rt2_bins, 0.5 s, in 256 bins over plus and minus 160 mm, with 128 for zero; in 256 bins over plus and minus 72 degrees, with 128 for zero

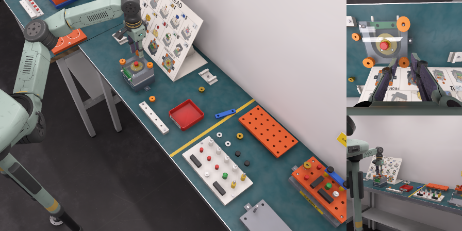R 770 -46 119, 0 0 -100, 33 94 0, 32. Base. Camera 44 -779 1144, 44 34 -83, 58 -81 -3

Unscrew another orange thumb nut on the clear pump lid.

0 128 128 128 128 128 128 225 128 128 128
